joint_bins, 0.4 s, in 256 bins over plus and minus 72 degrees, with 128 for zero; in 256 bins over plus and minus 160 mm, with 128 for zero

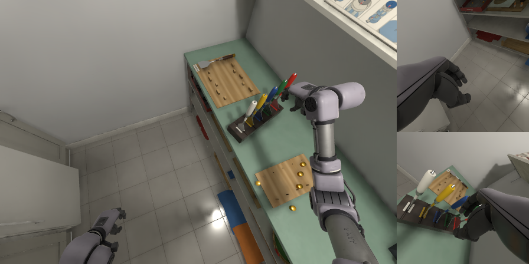R joints 25 33 104 33 -85 -9, 575 -436 312, 10 -15 -98, 97 24 6, 39, tips 15 20 125, 23 74 125, 5 74 126, -11 40 66, -27 37 59. L joints -50 29 132 11 -55 20, 195 337 73, -21 -1 -98, -98 4 21, 26, tips 15 -26 124, 22 -68 126, 5 -68 126, -11 -40 66, -27 -38 59. Torso joints 619. Base. Camera 221 -7 851, 44 -5 -90, -11 -99 0

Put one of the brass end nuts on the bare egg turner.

101 157 125 169 149 92 103 128 128 128 128 128 128 128 128 128 128 128 128 128 128 128 128 128 128 128 128 128 71 128 128 128 128 128 128 128 128 128 128 128 128 128 128 128 128 128 128 128
